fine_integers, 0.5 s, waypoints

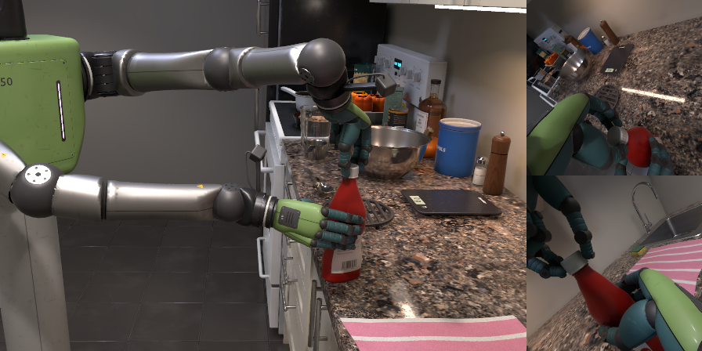R 704 313 121, 34 90 -28, 94 -31 14, 42, tips 15 18 124, 21 76 125, 4 75 125, -12 72 121, -27 88 110. L 705 311 224, 0 1 -100, 13 -99 -1, 26, tips 16 -26 125, 23 -66 125, 7 -67 125, -10 -40 66, -21 -39 60. Camera 1197 -466 510, -64 70 -32, 73 68 3
70385,31300,12131,-16515,-13293,-13726,4242,1546,1805,12414,2096,7631,12544,420,7462,12520,-1242,7206,12116,-2715,8784,10962,70451,31102,22368,-31259,-2068,-28,2565,1562,-2584,12476,2346,-6580,12535,653,-6717,12505,-962,-4029,6590,-2142,-3869,5952

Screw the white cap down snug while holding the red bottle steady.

70378,31371,12035,-16541,-13398,-13630,2797,1430,5055,11427,2004,5689,12113,413,6332,12222,-1227,6671,12073,-2750,8712,10975,70637,31165,22184,-29996,9238,-11,604,1806,-5983,11095,2139,-4999,11984,552,-5072,11867,-961,-4030,6207,-2043,-4008,5544
